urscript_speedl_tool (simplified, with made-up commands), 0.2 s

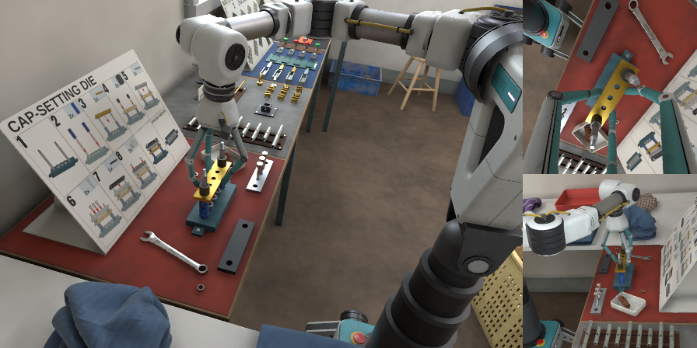R -60 511 651, -3 100 0, -97 -3 25, 49, tips 0 -22 198, 27 23 200, -27 23 199. Base. Camera 597, 6 60 80, 100 -9 0

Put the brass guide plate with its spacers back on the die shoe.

speedl(in_tool([-0.003, 0.004, 0.003, 0.00, 0.00, 0.00]), a=5)
rq_move(205)
set_thumb([0.000, 0.000, 0.000])
set_index([0.000, 0.000, 0.000])
set_middle([0.000, 0.000, 0.000])
set_base([0.000, 0.000, 0.00])
